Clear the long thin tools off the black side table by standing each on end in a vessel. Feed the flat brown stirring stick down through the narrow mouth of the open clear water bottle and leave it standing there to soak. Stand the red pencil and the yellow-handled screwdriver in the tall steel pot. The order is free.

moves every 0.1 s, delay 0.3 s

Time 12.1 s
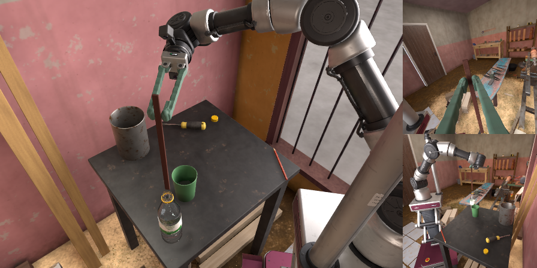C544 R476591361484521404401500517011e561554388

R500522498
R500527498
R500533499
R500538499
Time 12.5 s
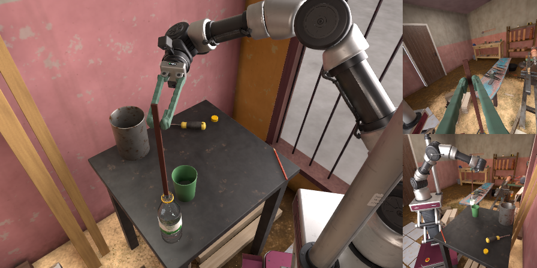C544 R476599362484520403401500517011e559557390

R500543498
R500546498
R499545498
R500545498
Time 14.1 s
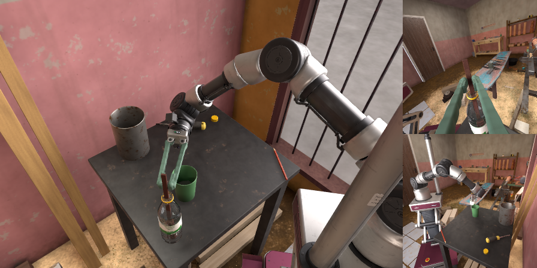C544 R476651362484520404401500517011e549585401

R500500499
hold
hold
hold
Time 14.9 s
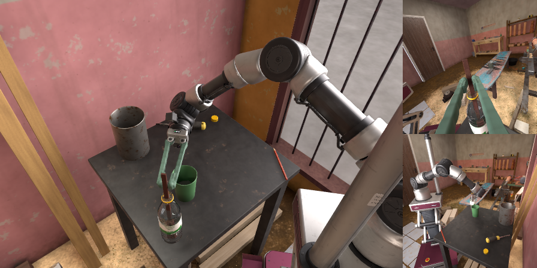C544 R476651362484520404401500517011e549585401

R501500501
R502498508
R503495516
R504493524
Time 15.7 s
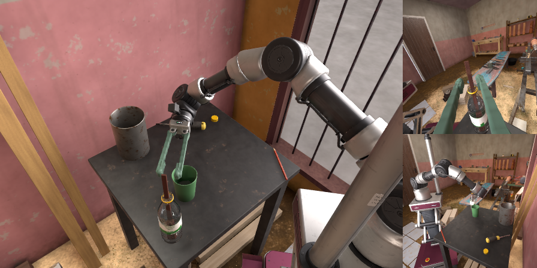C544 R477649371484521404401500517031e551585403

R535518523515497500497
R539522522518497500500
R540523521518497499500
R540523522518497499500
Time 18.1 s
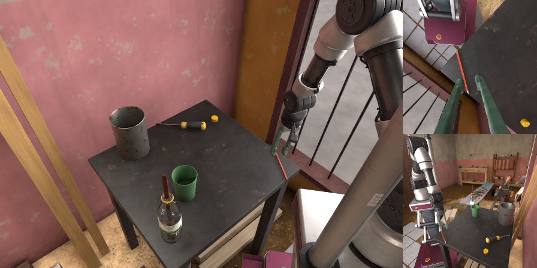C544 R577700436497599512401498488028e585551397

hold
hold
hold
hold
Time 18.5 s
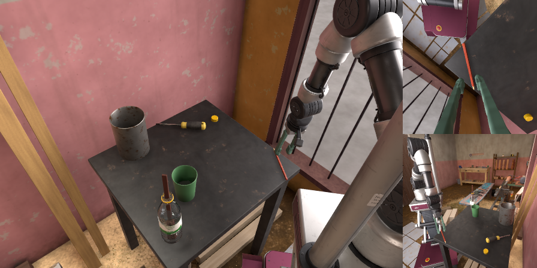C544 R580701438498598517401500488028e584552398

R499506500500499500500
R498513501
R498520501
R498524502
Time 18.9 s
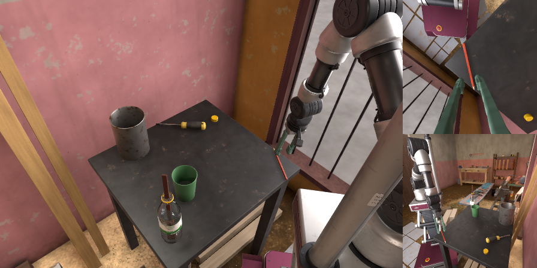C544 R579702438498598517401500488028e584553398

R498523502
R498519501
R499513499
R499508499
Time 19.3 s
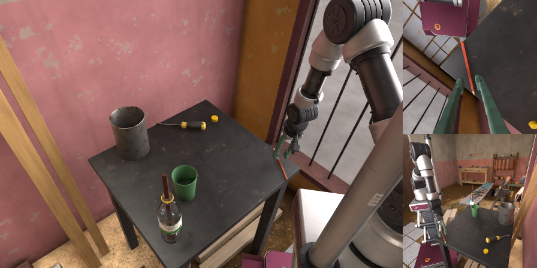C544 R579710439498599517401500487028e582559403

R499504499
hold
hold
R499503499500499500490
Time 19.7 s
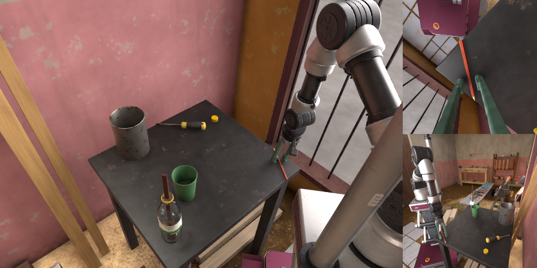C544 R579714439498599517401500487028e580564406

R499503499501499500490
R499503499501500500490
R499503499500500500491
hold
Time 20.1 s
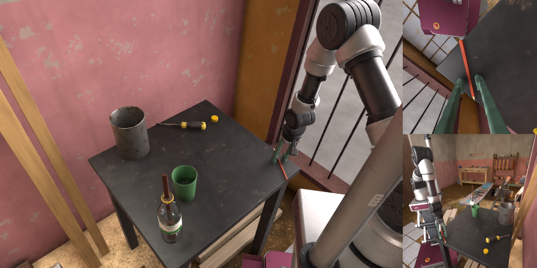C544 R579714439498599517401500487020e580564406

hold
R501503498500499500497
R502503498500496500500
R503503496500492500500
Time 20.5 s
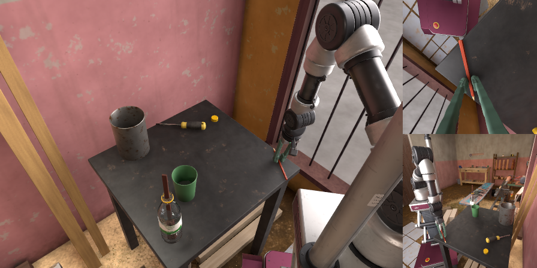C544 R578714439498598517401500487008e580564406

R504503495500488500500
R505503493500486500500
R506503493500485500500
R506503493500484500500
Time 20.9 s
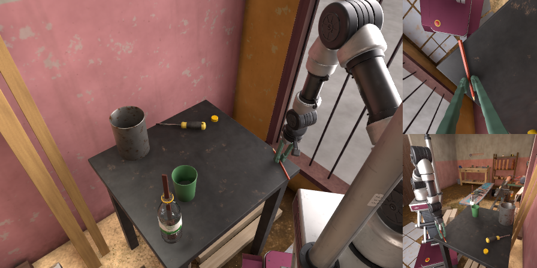C544 R579714439496598517402500478006e582564407

R505503493500484500500
R505503493500484500500
R505503493500485499500
R505503494500487499500
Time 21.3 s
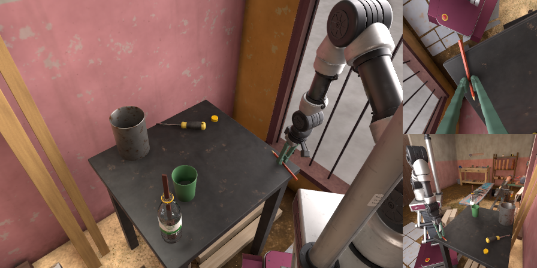C544 R581714437492598516411500454006e589563408

R503503495499490500500
R502503496499494500500
hold
hold
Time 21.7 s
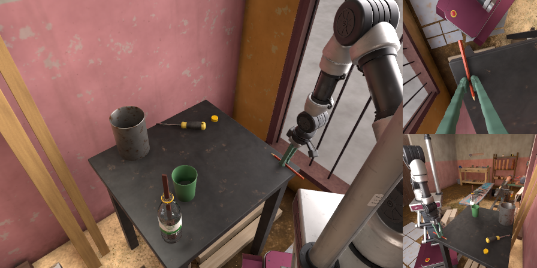C544 R583714435489598514422500438006e593563409

R500501497500500500522
R500500497
R500496498
R501491497
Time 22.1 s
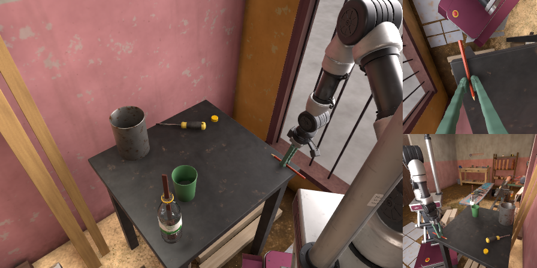C544 R583714435489598513423500436006e594563409

R503484494
R507479490
R513479483500499500500
R519484476
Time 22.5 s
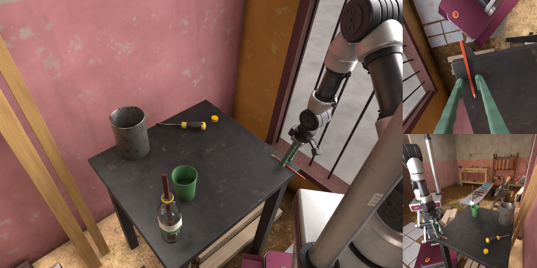C544 R584710434489598514423500436029e596559406

R522490472500499500500
R523494472
R518497477
R513500483
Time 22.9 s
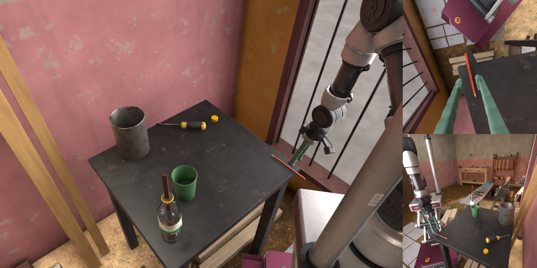C544 R592702425489598514424500435029e602551400

R505501491499499500500
hold
hold
R499502498
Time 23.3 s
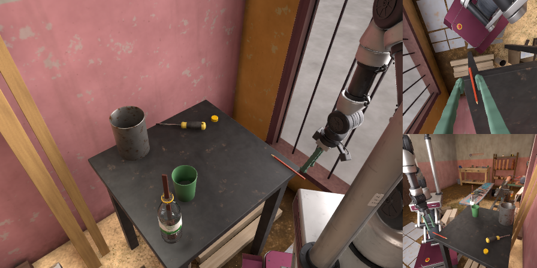C544 R598701418488598513424500435029e605549398

hold
hold
R499502497
R499503497
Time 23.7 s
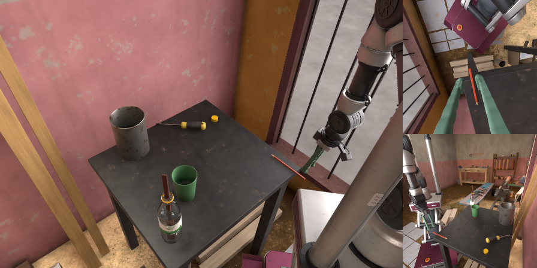C544 R598701418488598513424500435029e606549398

hold
R499502498
hold
hold
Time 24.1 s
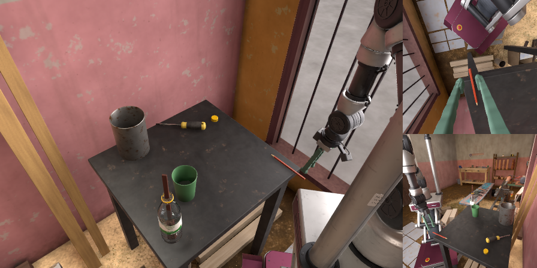C544 R598701418488598513424500435029e605549398

R498507498502500501500
R498512498503500502500
R498519498505501504500
R497522499506501505500
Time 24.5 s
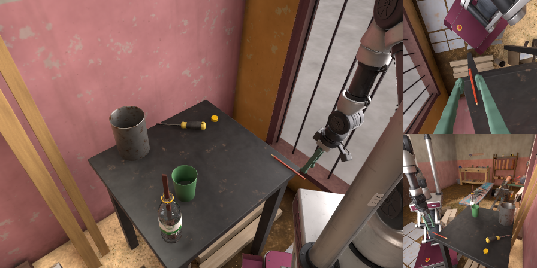C544 R598702418488598514424500435029e605550399

R497524499506501505500
R496523499506500505500
R497519499504500504500
R498516499503500502500
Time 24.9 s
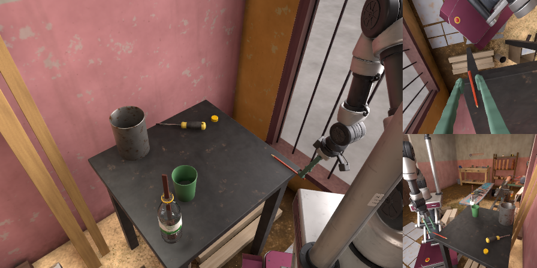C544 R597710418482596522423500436029e604561408

R498511499502500501500
R498507499
R499504499
hold
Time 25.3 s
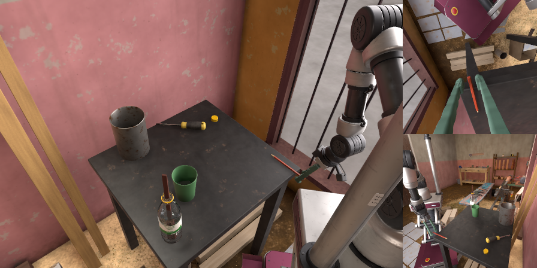C544 R596717419478594526424500435029e605570414

hold
hold
hold
hold
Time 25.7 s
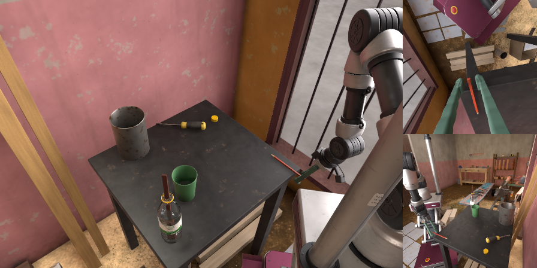C544 R596718419478594526424500436029e605571415

R499501498500500500471
hold
hold
hold
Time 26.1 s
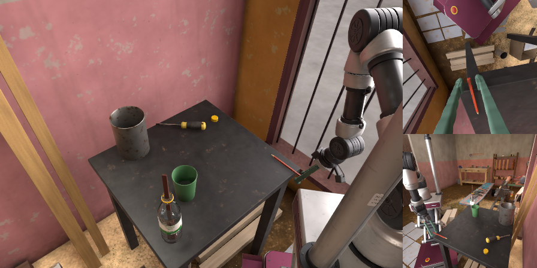C544 R596718419478594526424501436028e605571415

hold
hold
R499498498
R499491498
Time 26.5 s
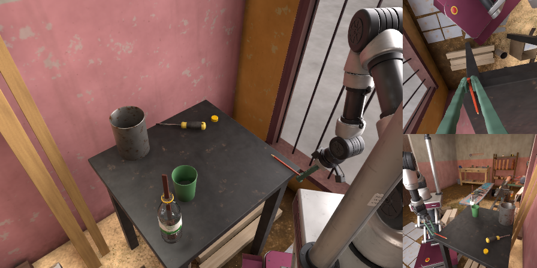C544 R596718419478594526424501436003e605571415

R499483498
R497475498499501501500
R492472500498503502500
R483473501496505503500
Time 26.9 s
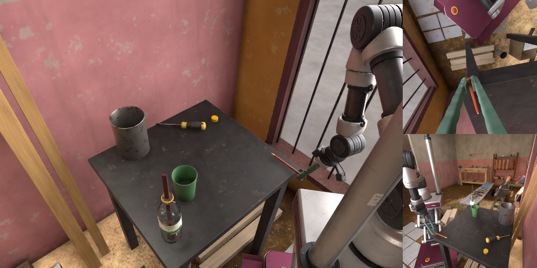C544 R596713419478594527424501436003e605566412

R473476502493507504500
R465479504491510505500
R459481506490512506500
R457482506489513507500
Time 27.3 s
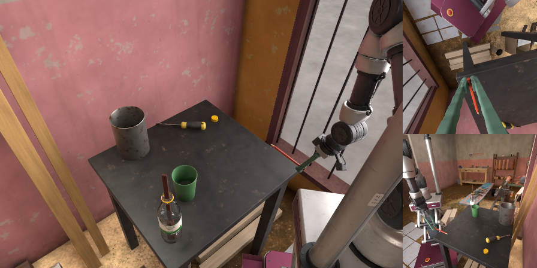C544 R591702420477594524420495440003e607555404

R458482506489513507500
R458482506489513507500
R457482506489514507500
R456482506489514507500
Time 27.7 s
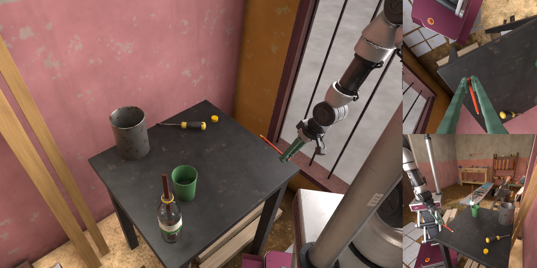C544 R574693423473595514411481458003e609547396

R457483506490513507500
R458483506490513507500
R458482506489513507500
R457481506489513507500
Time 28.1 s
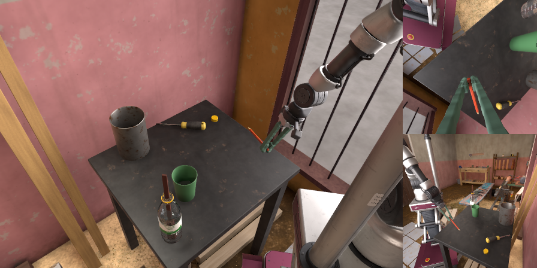C544 R553684427465594504407466485003e613547396

R457482506490513507500
R458482506490514507500
R457481507489514507500
R458481507490513506500
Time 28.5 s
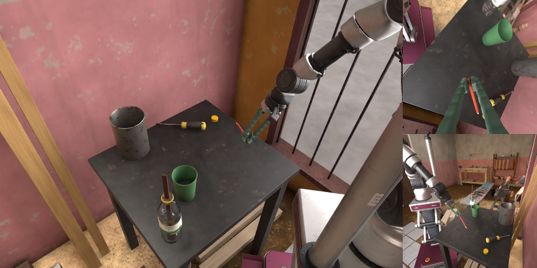C544 R534675431456590496411456510003e611550399

R457481506490513506500
R457481506489514507500e492519516
R458481507490514507500e492520517
R459482508490513507500e489519515
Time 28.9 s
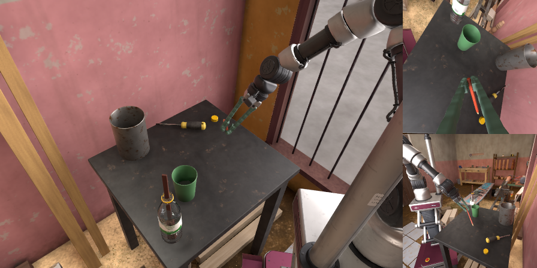C544 R516667434447584492419452535003e605552401

R458481507490513507500e485518513
R457481506489514507500e484518512
R458481507490514506500e483517511
R459481507490513506500e482517511
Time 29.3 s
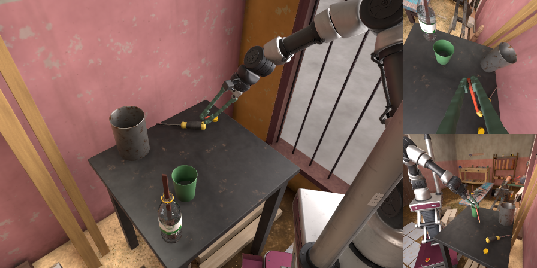C544 R497658439437577491434453558003e598556404

R458481507490513507500
R459481507490514507500
R458480508490514507500
R458481507490514506500
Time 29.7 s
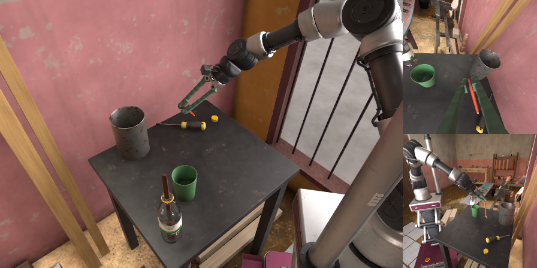C544 R479650442429570492451458577003e590559405

R458482507490514506500
R458481507490514507500
R459481507490514507500
R459481507490514507500
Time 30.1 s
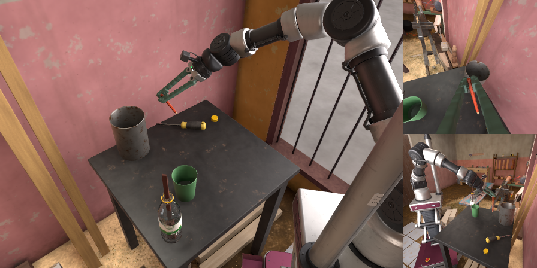C544 R460641447421562497472469591003e579562404

R459482507490514506500
R459483507490514506500
R461487507490513506500
R464492506491512506500
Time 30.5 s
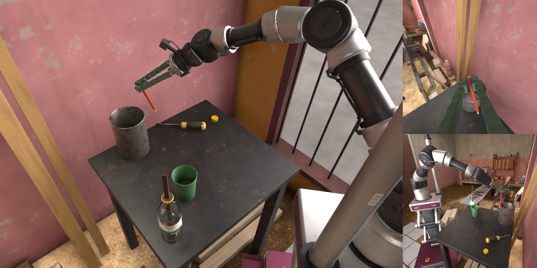C544 R442632451416554505494483598003e567566402

R470496505493510505500
R479499503495508504500
R488500501497505503500
hold
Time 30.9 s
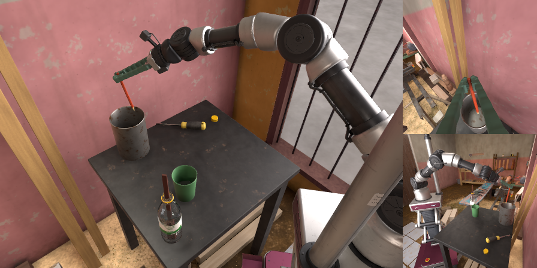C544 R426628454413549512512497599003e553572397

R500500499
hold
hold
hold
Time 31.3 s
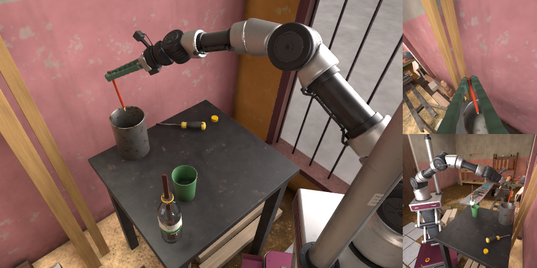C544 R423627455413547514516500599003e551574397

hold
hold
R502501498
hold
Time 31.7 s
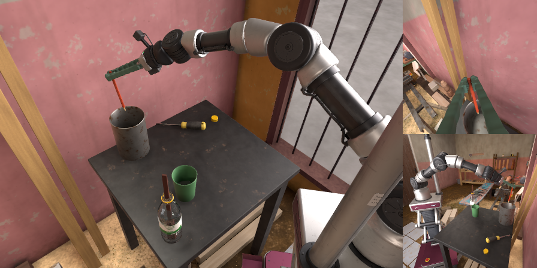C544 R423627455413547514516500599003e551574397

hold
R500500498
R500502498
R500509499
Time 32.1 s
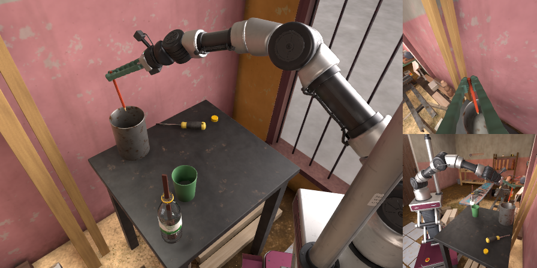C544 R423627455413547514516500599003e551573397

R500519499
R500531500
R499540500
R499544500500501500500
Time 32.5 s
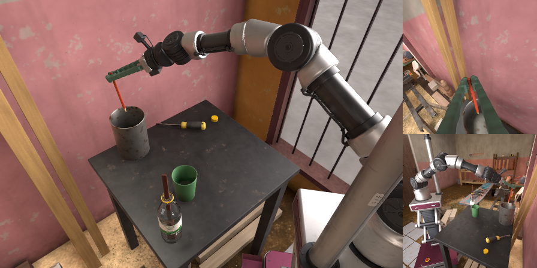C544 R423630455413547514516500599003e551574397

R499547499
R499547498
R499548499
R499544500
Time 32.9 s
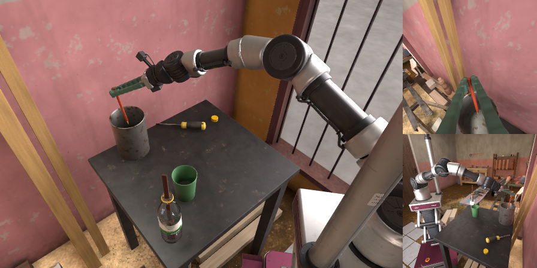C544 R422650456413547515517500599003e551587404

R499542498
R500533498
R501525497
R501515498
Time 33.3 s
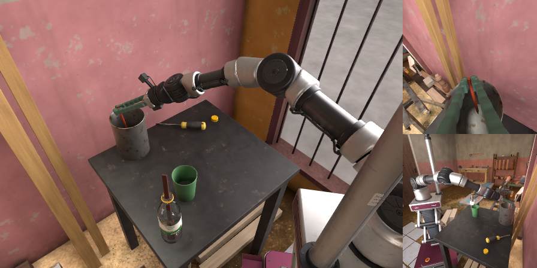C544 R421669457413547515517500599003e550603408

R501510498
hold
hold
hold
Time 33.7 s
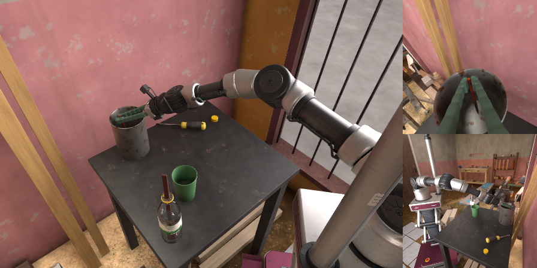C544 R421677457413547515517500599003e550610409

hold
R501501498500500500512
hold
R502501497
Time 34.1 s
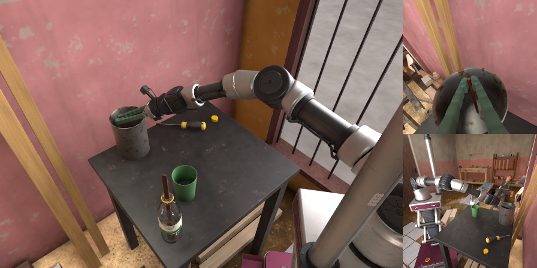C544 R421677457413547515517500599003e550610409

hold
R502500498
R505496498
R510490497
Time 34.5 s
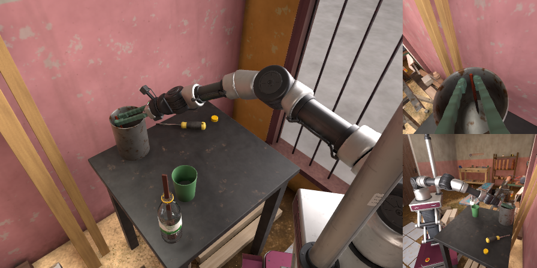C544 R421677456413547515517500599018e550610409

R516481496
R519476495
R523476497500500499500
R526478499500499498500
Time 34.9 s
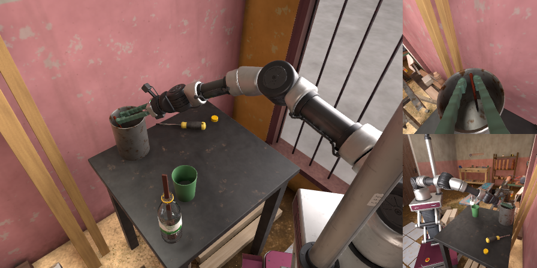C544 R425672456413547515517500599018e555604412

R532486505499499495500
R538495512498499491537e508471494
R542503518498499489500e502477492
R545512522498498487500e497486492
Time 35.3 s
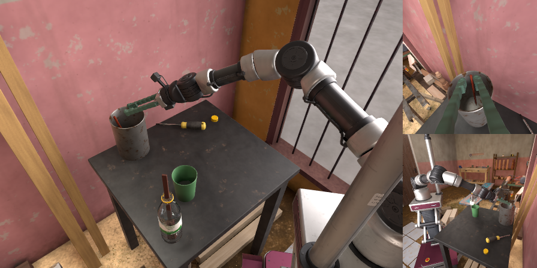C544 R434663456414549515516499599018e562595414

R544520521498498486500e494498496
R542526521499499487500
R541532521499499487500
R539534520499499488500
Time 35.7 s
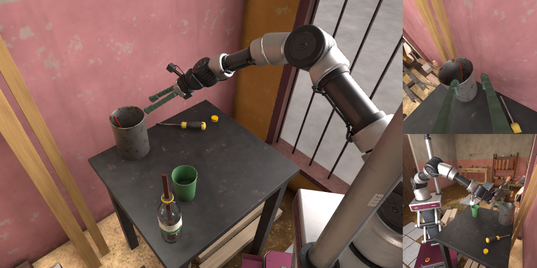C544 R453665464423563512515500599055e565581410

R538535519499499488500
R540536519499499488500
R539535519499499488500
R538534518499499489500
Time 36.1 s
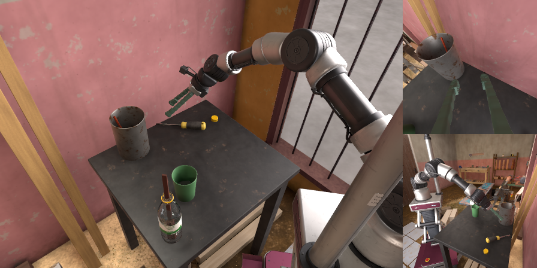C544 R471679474436576509513499599055e564582410

R535531516499499490500
R533527514499499490500
R524520509499500493500
R515513505500500495500
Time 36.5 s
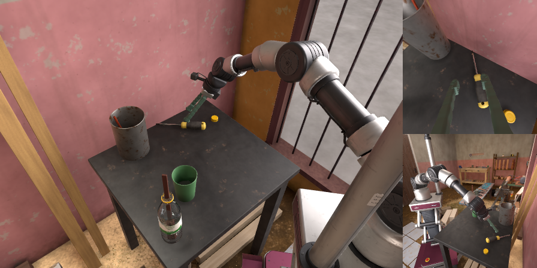C544 R490695484451587505510500599055e563594414

R508507502
hold
hold
hold
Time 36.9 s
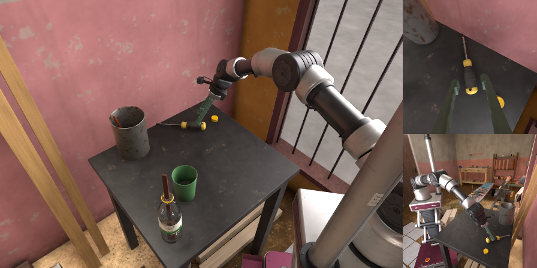C544 R497701488458591504510500600055e563599415

R501500497
R501501497
R499505497500501500500
R496511497
